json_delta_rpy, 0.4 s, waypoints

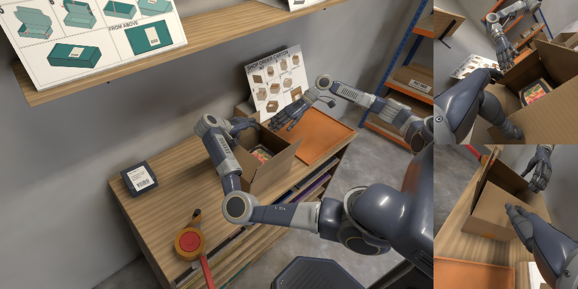R 543 -163 171, 2 6 -100, 26 96 6, 29, tips 56 103 75, 27 144 97, 5 151 105, -18 145 98, -40 120 88. L 594 79 217, 0 -37 -93, 1 93 -37, 96, tips 15 22 117, 21 -111 121, 4 -114 120, -12 -111 120, -28 -107 100. Base. Camera 74 647 932, 55 -45 -70, -63 -78 0

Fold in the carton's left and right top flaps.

{"right": {"position": {"x": -0.9, "y": 14.0, "z": -21.1}, "rotation": {"roll": -6.1, "pitch": 1.6, "yaw": 0.1}, "grip": 0.31, "thumb": {"thumb_x": 0.5, "thumb_y": -0.2, "thumb_z": 0.0}, "index": {"index_x": 0.1, "index_y": 0.1, "index_z": -0.2}, "middle": {"middle_x": -1.0, "middle_y": 3.4, "middle_z": -3.9}, "ring": {"ring_x": 0.7, "ring_y": -0.5, "ring_z": 0.6}, "little": {"little_x": -0.6, "little_y": 2.1, "little_z": -3.4}}, "left": {"position": {"x": -0.2, "y": -30.4, "z": -34.8}, "rotation": {"roll": 6.4, "pitch": 0.0, "yaw": 0.0}, "thumb": {"thumb_x": 0.8, "thumb_y": -2.3, "thumb_z": 0.8}, "index": {"index_x": 0.0, "index_y": -4.2, "index_z": -1.6}, "middle": {"middle_x": 0.0, "middle_y": -1.2, "middle_z": 0.1}, "ring": {"ring_x": 0.0, "ring_y": -5.4, "ring_z": -2.9}, "little": {"little_x": -0.2, "little_y": -5.9, "little_z": -4.1}}, "base": {"forward": -0.1, "left": -0.1, "turn_left": 0.0}}
